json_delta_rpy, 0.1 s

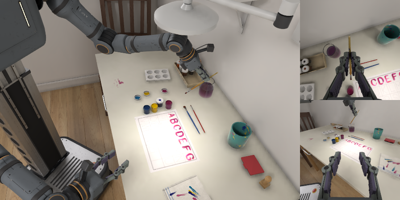R 528 -67 158, 15 96 -24, 99 -16 -3, 50. L 652 427 209, 50 35 -79, 49 -87 -8, 5. Camera 813 -366 838, -34 62 -71, 88 48 0

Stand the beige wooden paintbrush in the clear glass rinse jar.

{"left": {"position": {"x": 6.2, "y": 20.3, "z": 4.6}, "rotation": {"roll": 2.8, "pitch": -1.7, "yaw": -1.1}}}
